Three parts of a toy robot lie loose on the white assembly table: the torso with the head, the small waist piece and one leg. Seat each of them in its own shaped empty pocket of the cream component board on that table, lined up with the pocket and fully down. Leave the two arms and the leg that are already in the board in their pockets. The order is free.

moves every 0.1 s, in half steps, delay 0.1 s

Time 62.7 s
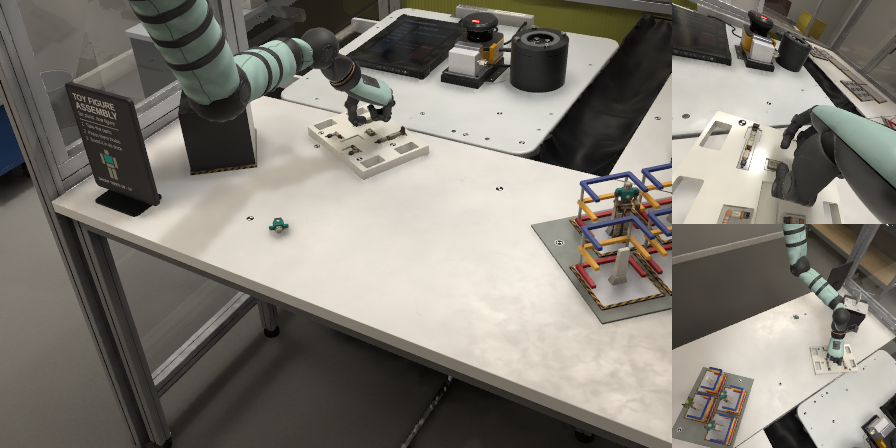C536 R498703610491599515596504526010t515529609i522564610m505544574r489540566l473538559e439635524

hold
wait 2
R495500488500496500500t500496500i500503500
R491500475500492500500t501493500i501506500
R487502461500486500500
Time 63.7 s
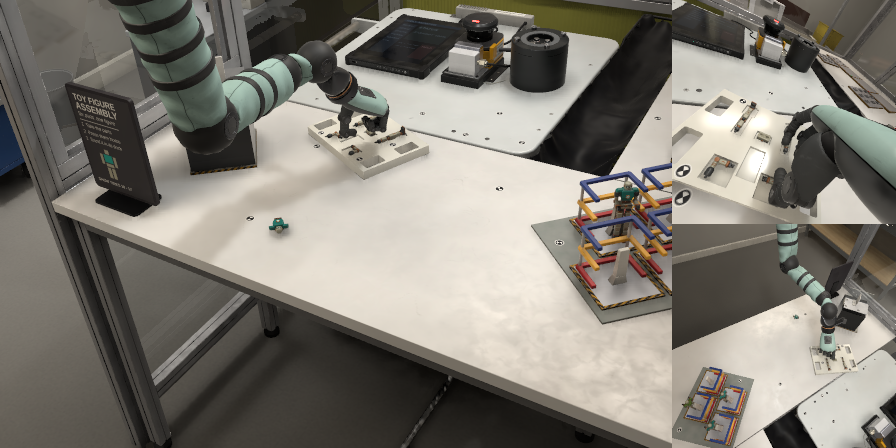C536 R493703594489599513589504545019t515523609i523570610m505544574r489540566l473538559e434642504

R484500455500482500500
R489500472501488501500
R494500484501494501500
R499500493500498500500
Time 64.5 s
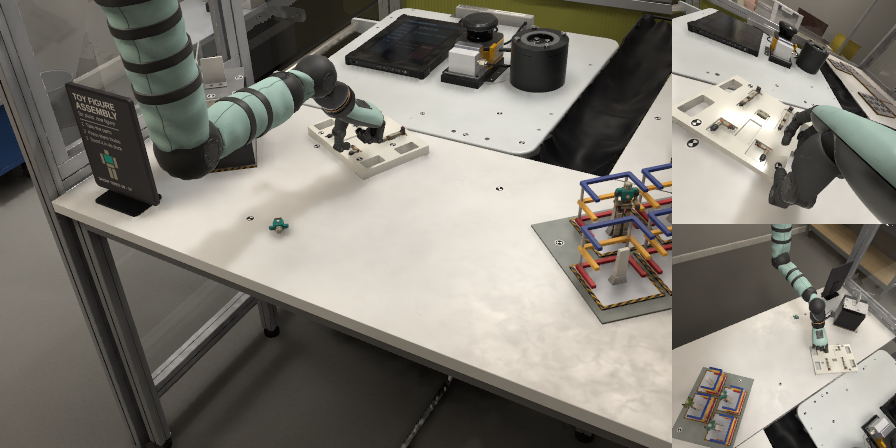C536 R490703587487599512584504555019t515523609i523570610m505544574r489540566l473538559e430643495

hold
B500499500
B500494500
B500484500
B499472500
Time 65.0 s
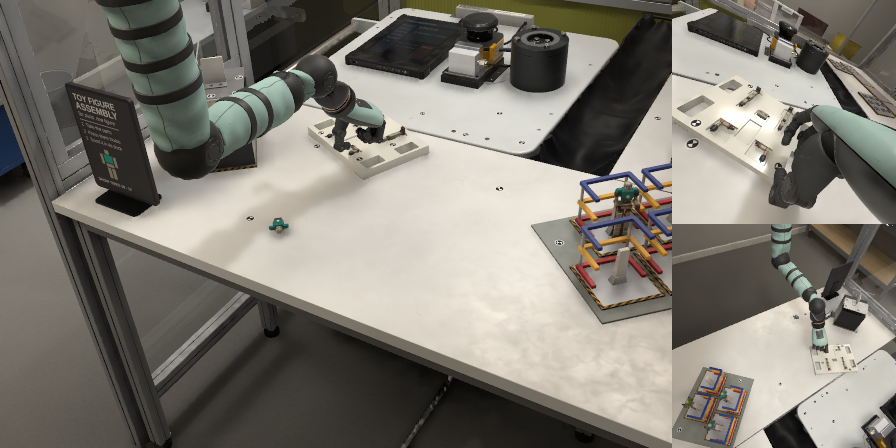C536 R491703586487599512584504555019t515523609i523570610m505544574r489540566l473538559e433643493

B499461499
B500452499
B500446499
B500441499
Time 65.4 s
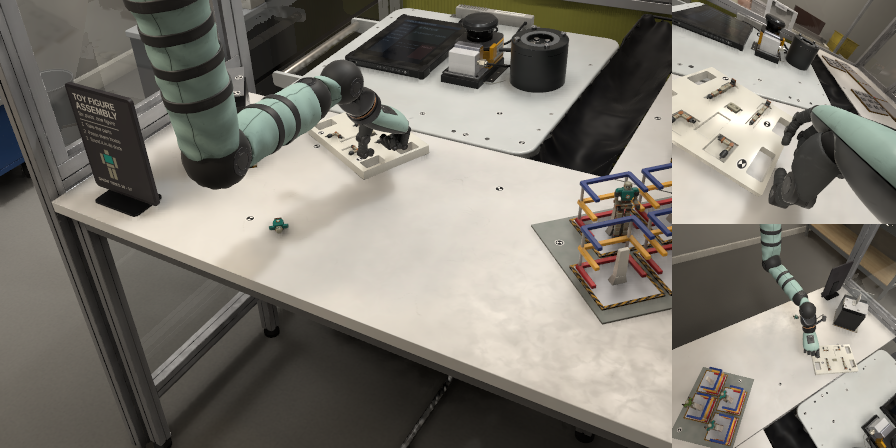C536 R507703576488599512584504555019t515523609i523570610m505544574r489540566l473538559e450643482

B500437499
B500436499
B500437499
B499441499
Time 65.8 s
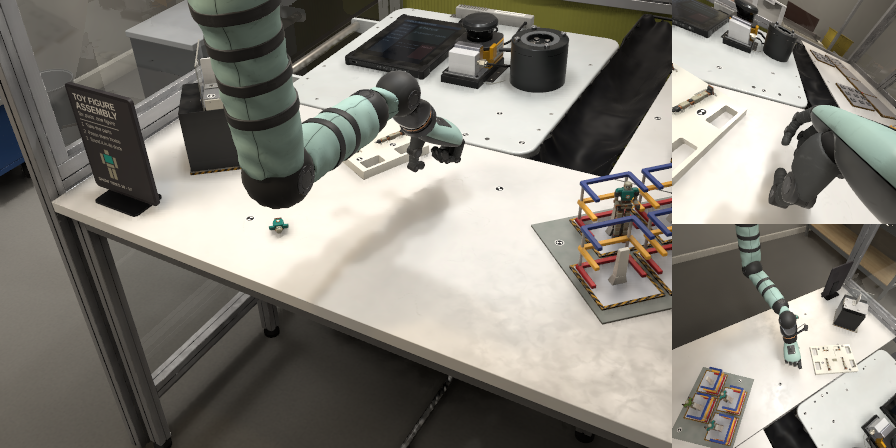C536 R531703559488599512584504554019t515523609i523570610m505544574r489540566l473538559e473643466

B499446500
B500453500
B500461499
B500471499
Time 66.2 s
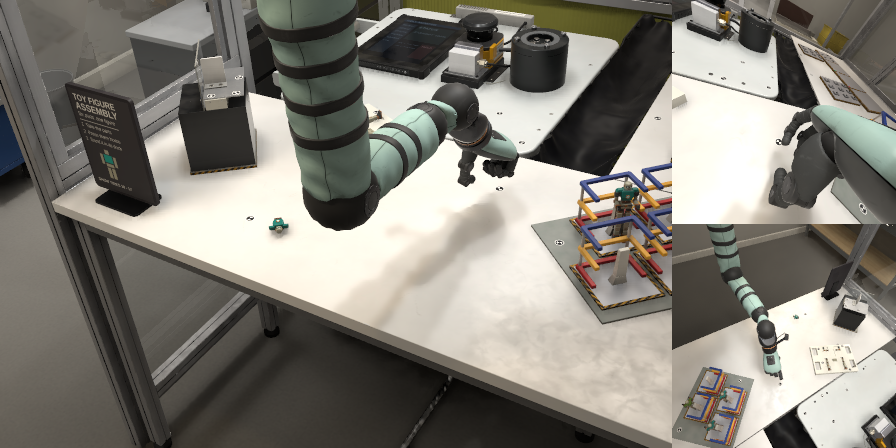C536 R550703546488599512584504554019t515523609i523570610m505544574r489540566l473538559e491643454

B500482500
hold
hold
hold
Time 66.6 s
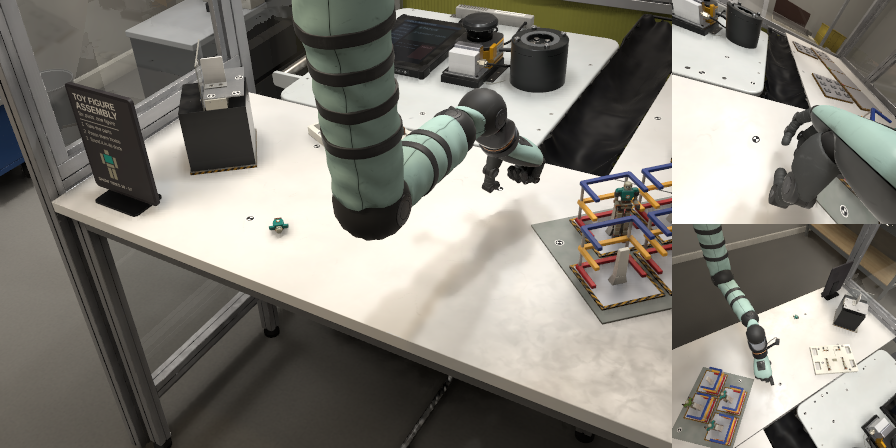C536 R556703543487599512584504554019t515523609i523570610m505544574r489540566l473538559e495643451

hold
hold
hold
R492500500499494499500
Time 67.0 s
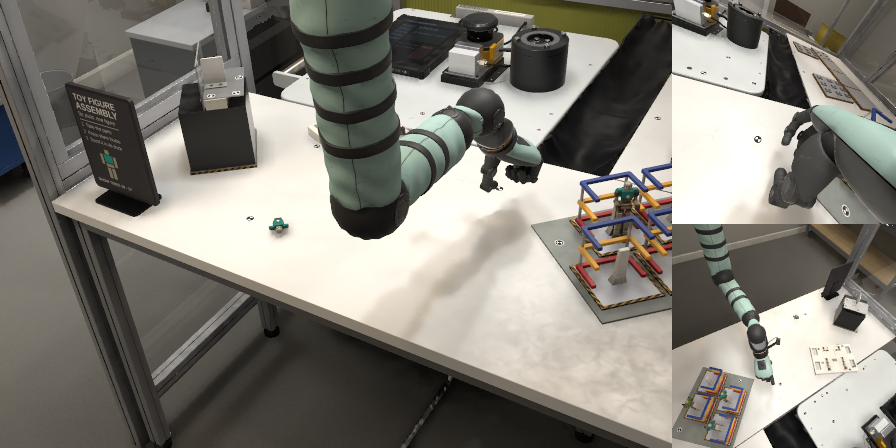C536 R555703543488599512584504555019t515523609i523570610m505544574r489540566l473538559e495643451

R483498499499488499500
R473498500497482497500
R465498500496476496500
R456496499496470496500
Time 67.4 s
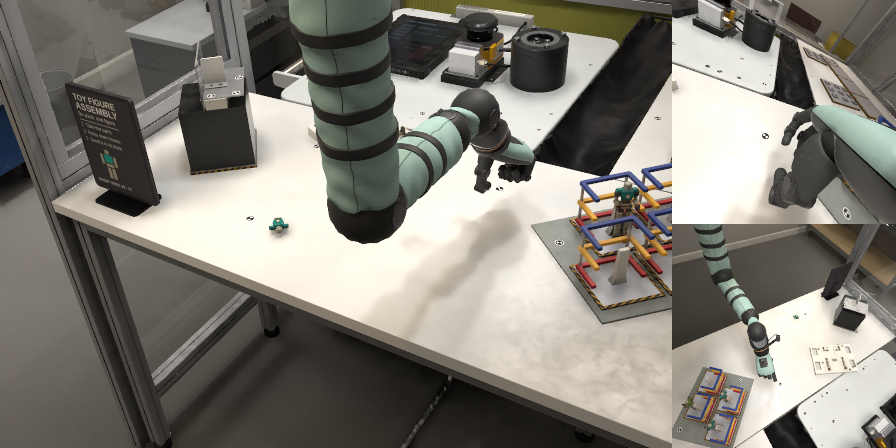C536 R550702543489599508576503565019t515523609i523570610m505544574r489540566l473538559e493643449

R452496498496466496500
R449496500497464494500
R449498500497464494500
R448498499497466494500
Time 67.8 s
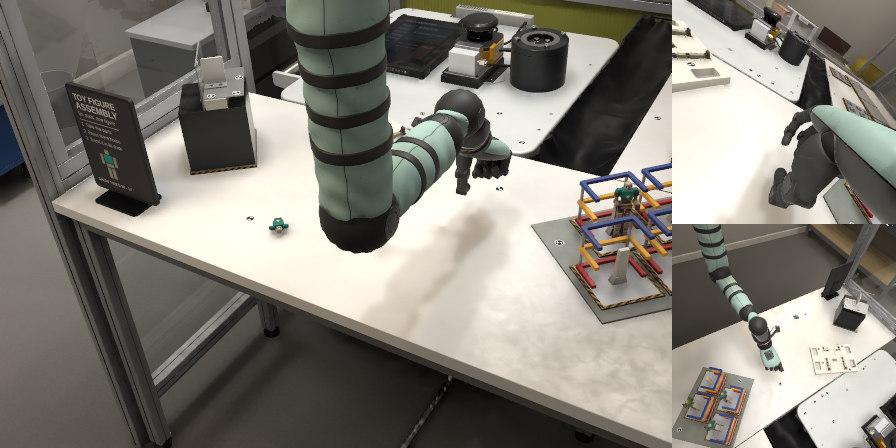C536 R539701542492600502556502583019t515523609i523570610m505544574r489540566l473538559e491643444

R449496500499466493500
R448496499499464493500
R449498497499464493500
R450498499500464494500
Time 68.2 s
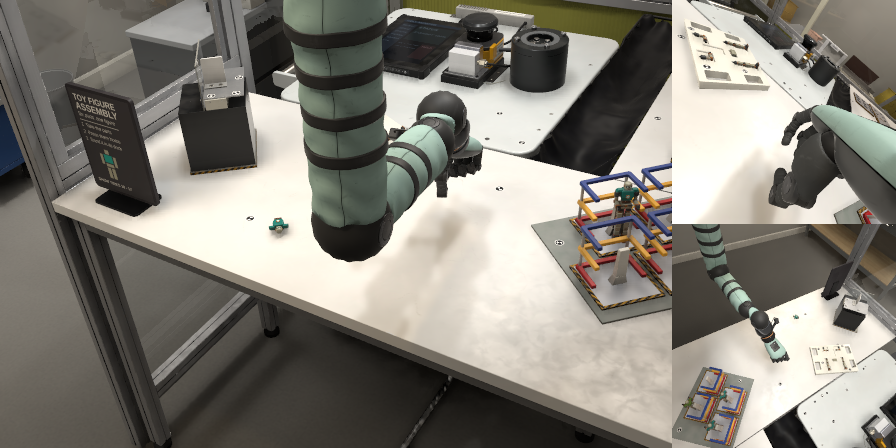C536 R527701542498600500531501595019t515523609i523570610m505544574r489540566l473538559e489643440

R448500499500464494500
R448500499500466494500
R448498499500466494500
R449498497500464494500
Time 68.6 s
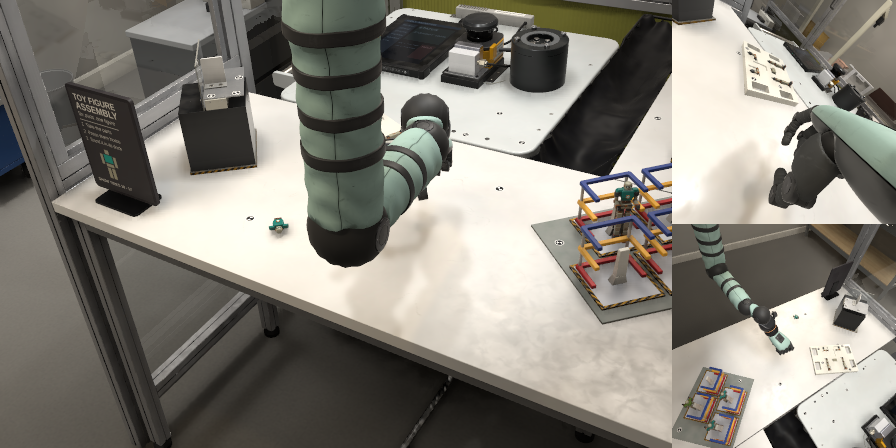C536 R516700541503600500505500600019t515523609i523570610m505544574r489540566l473538559e488643438

R449500497502464493500
R449500497503464494500
R449500497503464494500
R449500497503466494500
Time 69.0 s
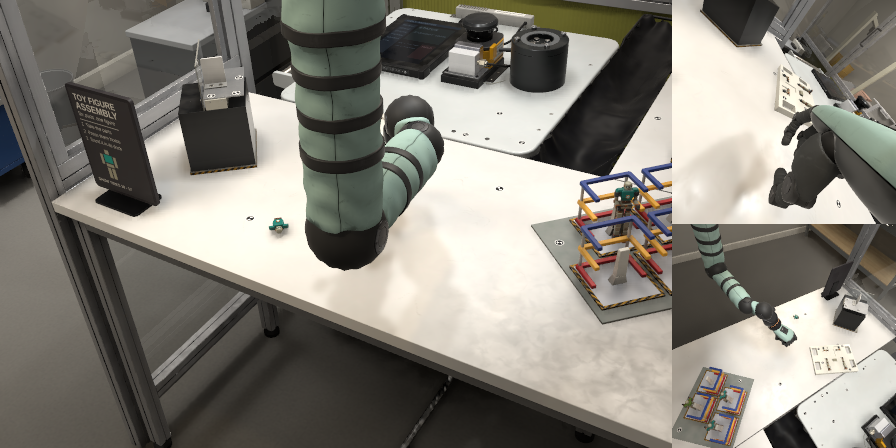C536 R505700541509600504476498597019t515523609i523570610m505544574r489540566l473538559e487642437

R448500496503466494500
R449500497504464496500
R450502499504464496500
R450502499504464496500
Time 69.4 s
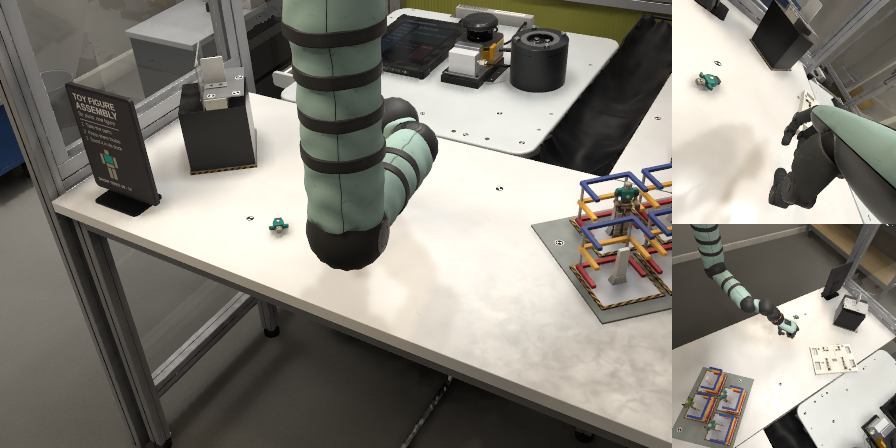C536 R492700540512599510448497585019t515523609i523570610m505544574r489540566l473538559e488643437

R448500496504464496500
R449500497507466496500
R451502496507466496500
R451502496506464497500
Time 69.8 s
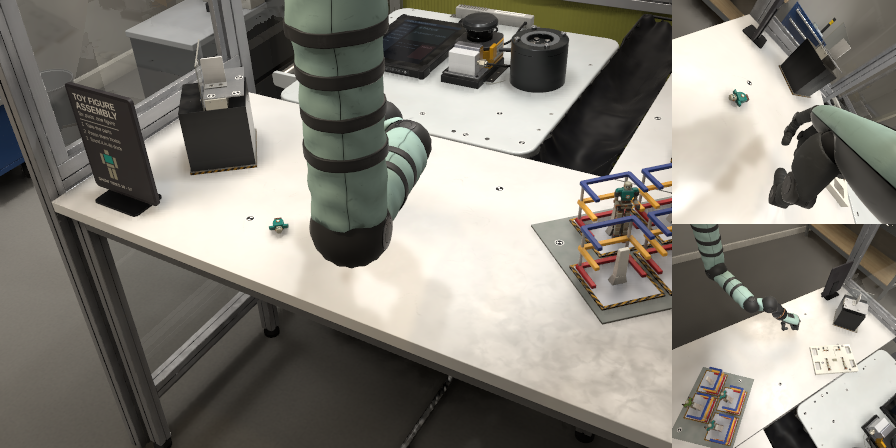C536 R482700540512598518429496570019t515523609i523570610m505544574r489540566l473538559e489643438

R452502498506464497500
R452502498506464497500
R449504495507464499500
R449504497507466499500
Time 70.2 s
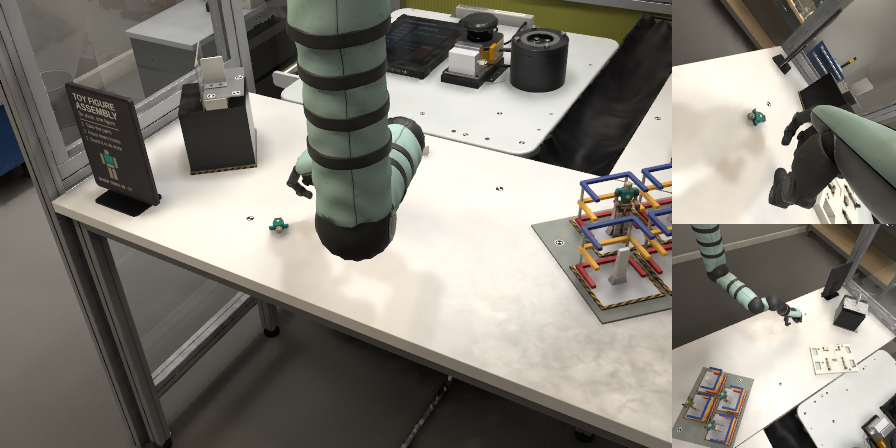C536 R471701539508596525412495548019t515523609i523570610m505544574r489540566l473538559e490643442

R452504498506466500500
R452502498506464500500
R453502499507466499500
R458504498506470500500
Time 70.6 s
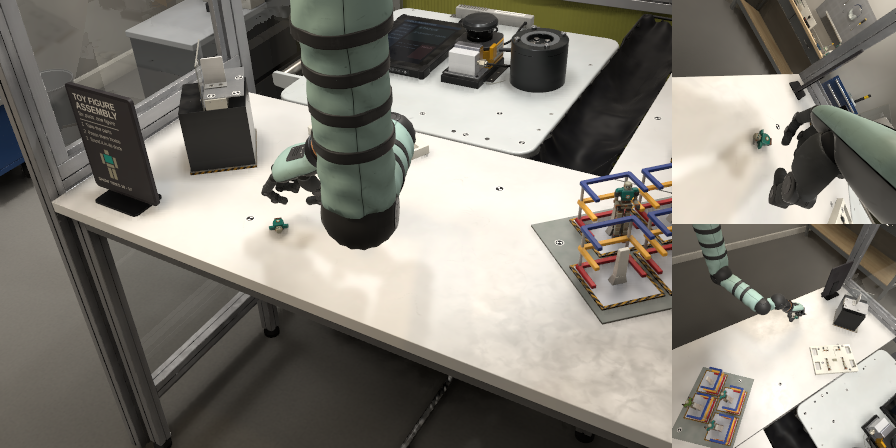C536 R459701539501595532403494522019t515523609i523570610m505544574r489540566l473538559e492643448

R469502498504476502500
R480500499504484502500
R489502499501492501500
R496502498
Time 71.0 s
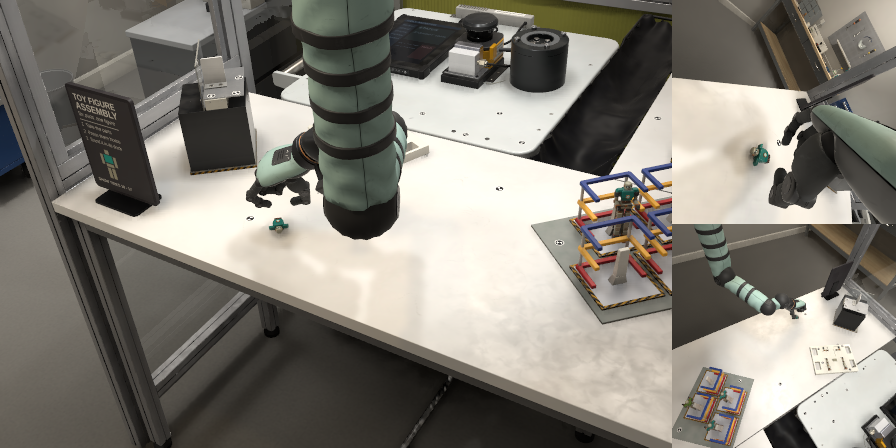C536 R454702539496594534401493509019t515523609i523570610m505544574r489540566l473538559e492643452

R499500501500498500500
hold
R500500500
hold
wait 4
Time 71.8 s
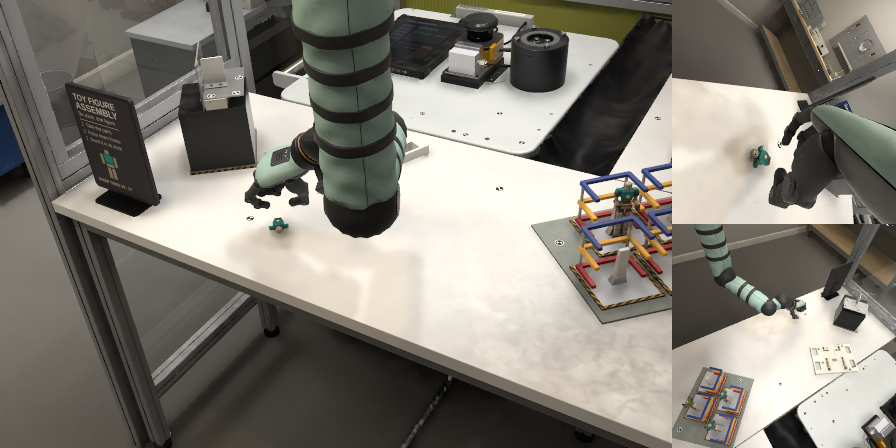C536 R454702539496594534401493508019t515523609i523570610m505544574r489540566l473538559e492643452

R499500501
hold
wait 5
R496506501
R493516504
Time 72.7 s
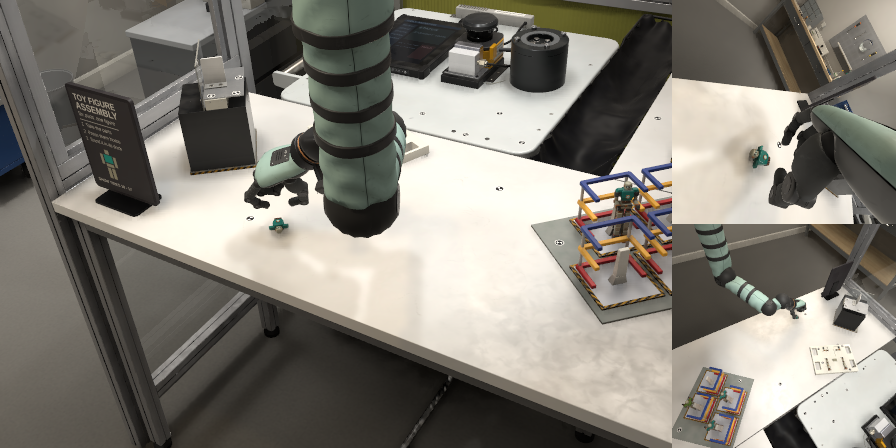C536 R454702539496594534401493508019t515523609i523570610m505544574r489540566l473538559e492643453

R490524504
R488528505
R490530504
R493528504t500501500
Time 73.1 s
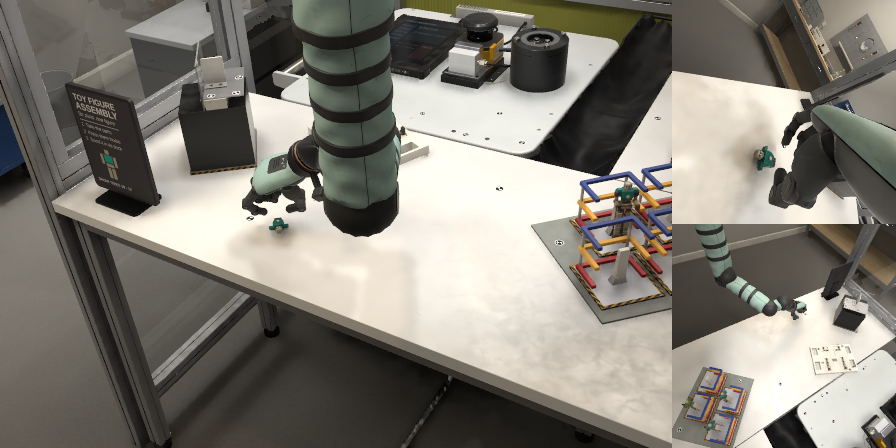C536 R451708540496594534401493508019t515523609i523570610m505544574r489540566l473538559e492643454

R497526503t501503499i500497499r500500499
R500524500t500502500i500498500r500500501
R500518497t500504500i500496500r500500501
R499510499i500496500
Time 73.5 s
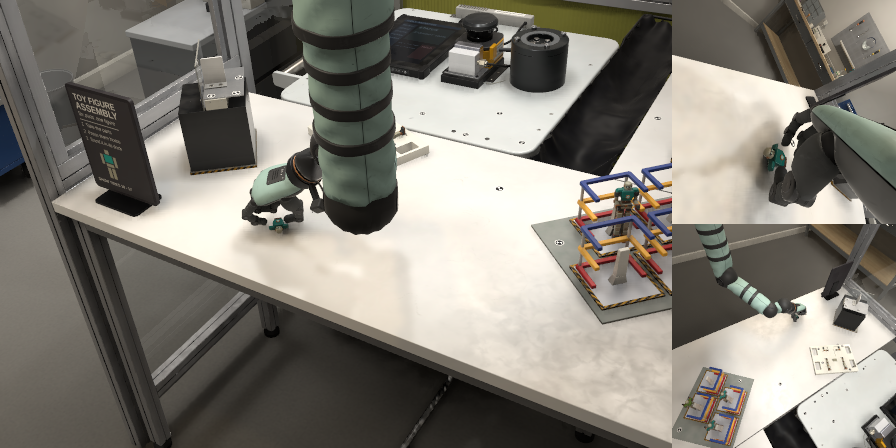C536 R451714540496594534401493508015t516525608i523567610m505544574r489540566l473538559e492643454

R499504501i500495500
Rt500502500i500495500r500500499
Rt500502500i500495500
Rt500503500i500495500
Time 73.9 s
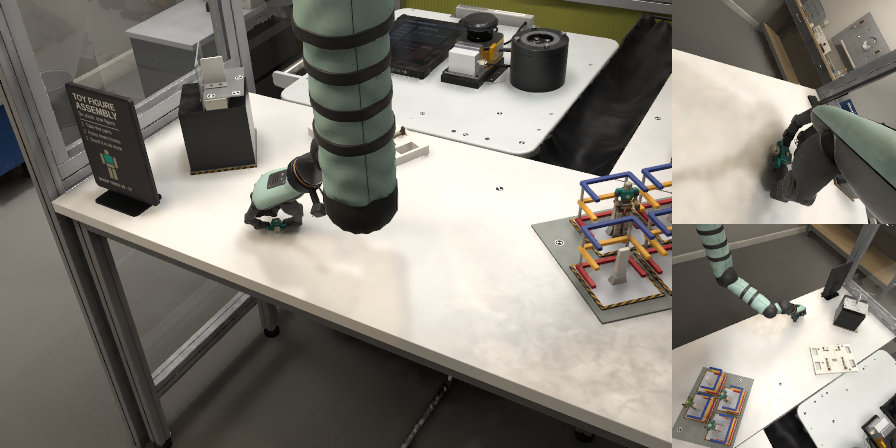C536 R451714540496594534401493508010t516528609i522562610m505544574r489540566l473538559e492643454

Rt500499499i500499499
Rt500502498i500498498m500500499r500500499l500500499
Rt501505497i500496497m500500497r500500497l500500497
Rt501506498i500495498
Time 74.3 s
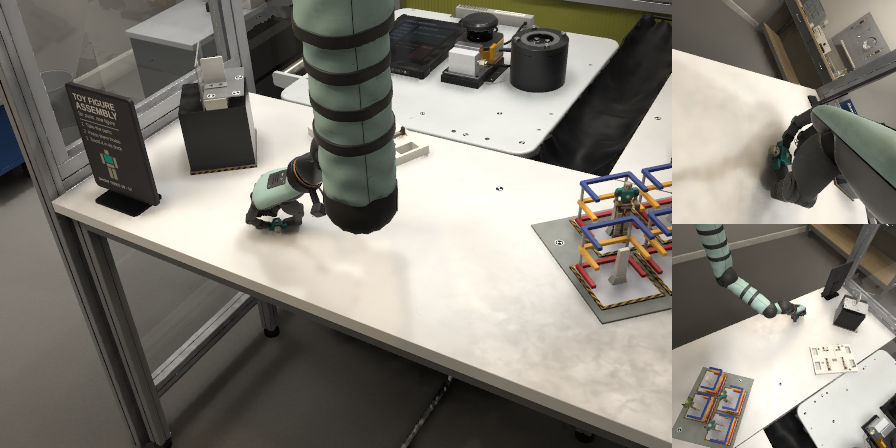C536 R451714540496594534401493508009t515528608i522560609m505544573r489540565l473538558e492643454

R500498500t501506499i500494498m500500497r500500497l500500498
R500492500m500500497r500500497l500500498
R500486500t501506498i500493497m500500497l500500498
R500476500t501507498m500500497r500500497l500500498
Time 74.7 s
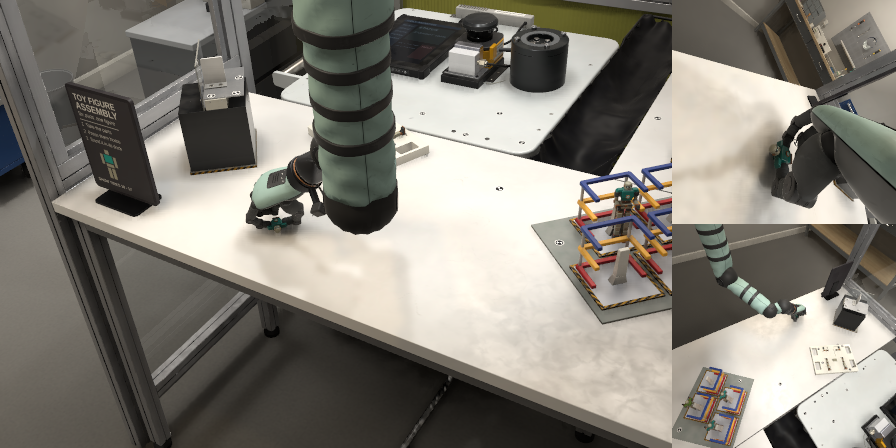C536 R451713540496594534401493508007t515529608i522560609m505544569r489540561l473538555e492643454

R501466501m500500497l500501498
R504464504500502500500m500500497r500501497l500501498
R508468515500508500500
R517478528500514500500m500501497r500501498l500501498
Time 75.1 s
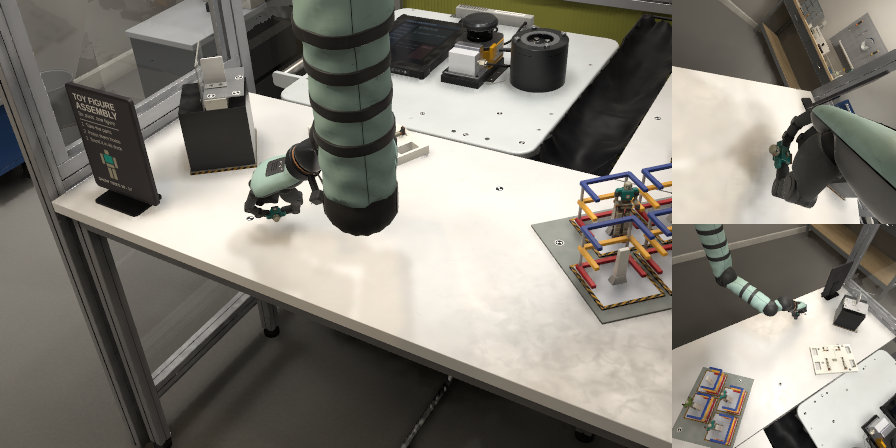C536 R451706541497594534401493510007t515530608i522560609m505544565r488541558l473539553e492643453

R525486542500522500500
R533492557500528500500
R536496564500532500500t501506498r500502499
R539498567501534501500
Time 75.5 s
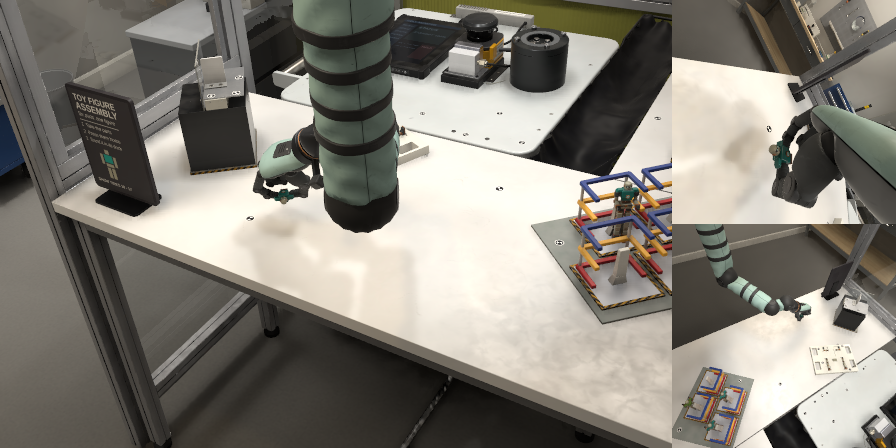C536 R458703551503594534404493528008t515530608i522560609m505545563r488542556l472540551e493642457

R541500566501536501500
R541500566500536500500
R539500567501534499500
R538500568501534499500
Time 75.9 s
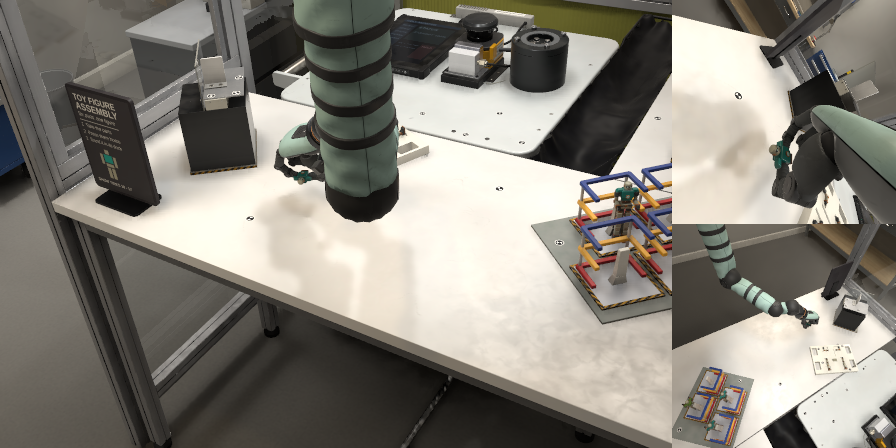C536 R467703566511594532415492553008t515530608i522560609m505545563r488543555l472540551e493641462

R539500567501536499500
R539498567501536499500
R539498567501534499500
R539500567501534499500
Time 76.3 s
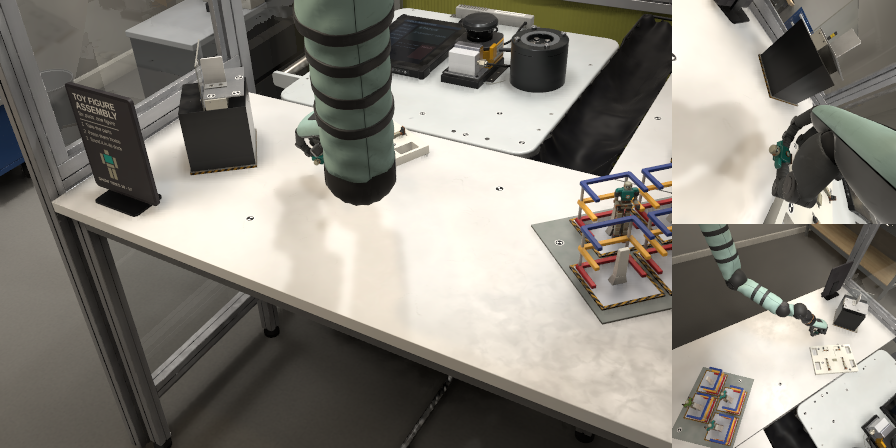C536 R476703581519594528432492573008t515530608i522560609m505545563r488543555l472540551e492639471

R538500568500534500500
R538500568500534500500
R539498567500534497500
R531498555500530497500
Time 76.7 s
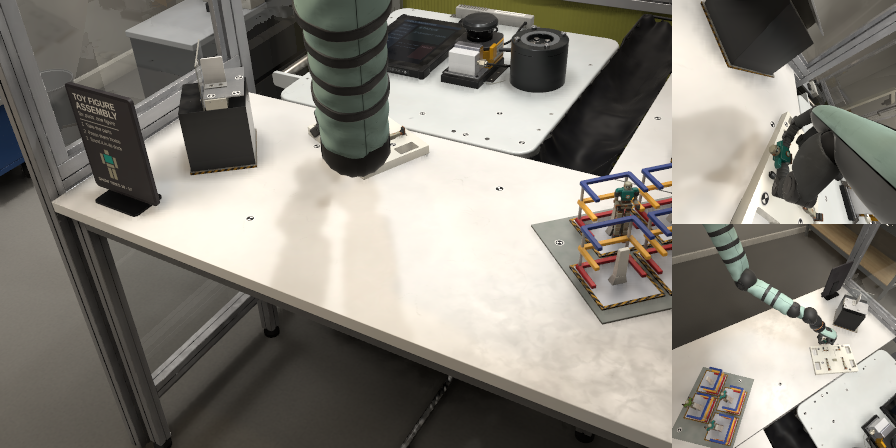C536 R485703596525594522454492588008t515530608i522560609m505545563r488543555l472540551e490634485

R525500542501522499500
R517502528500514500500
R509504516500510500500
R502502509
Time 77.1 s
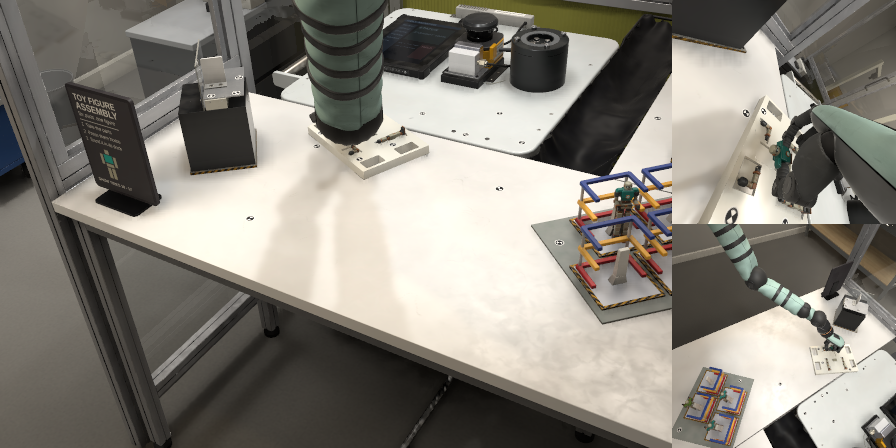C536 R490704605529594517469492595008t515530608i522560609m505545563r488543555l472540551e489630493

hold
R501500501
hold
hold
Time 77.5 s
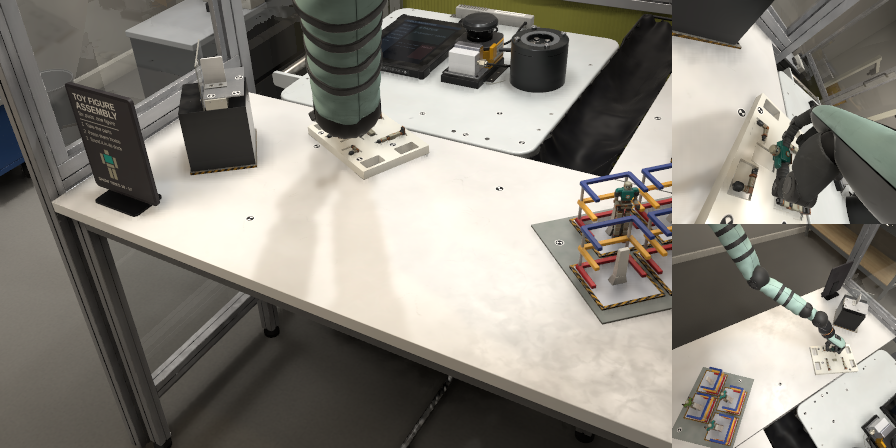C536 R490704605529594517469492595008t515530608i522560609m505545563r488543555l472540551e489630494

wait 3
R501506501500502500500
R501512504
R501514507500502500500
R501518504500504500500
